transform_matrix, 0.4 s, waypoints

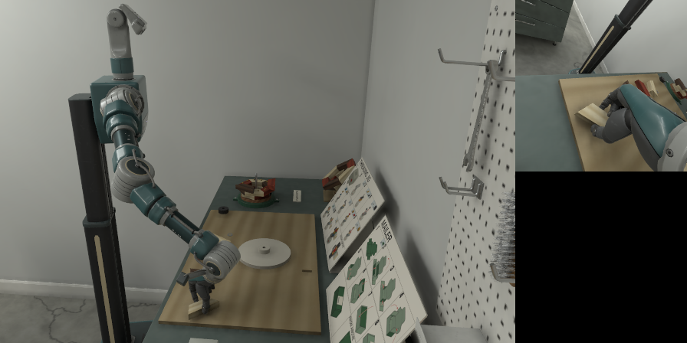R 296 -562 891, 1 0 -100, -48 87 -1, 18, tips 15 24 125, 15 70 125, 7 43 74, -10 40 66, -21 39 60. Base. Camera 335 -1541 1648, 12 93 -35, 99 -12 0
matrix: -0.875 -0.484 0.008 0.296 -0.484 0.875 -0.002 -0.562 -0.006 -0.006 -1.000 0.891; gripper: 0.018; thumb: 0.015 0.024 0.125; index: 0.015 0.070 0.125; middle: 0.007 0.043 0.074; ring: -0.010 0.040 0.066; little: -0.021 0.039 0.060
base: 0.000 0.000 0.000

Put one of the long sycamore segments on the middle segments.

matrix: -0.875 -0.484 0.009 0.296 -0.484 0.875 -0.003 -0.562 -0.006 -0.006 -1.000 0.891; gripper: 0.002; thumb: 0.016 0.040 0.120; index: 0.017 0.053 0.121; middle: 0.007 0.043 0.069; ring: -0.010 0.040 0.062; little: -0.020 0.039 0.056
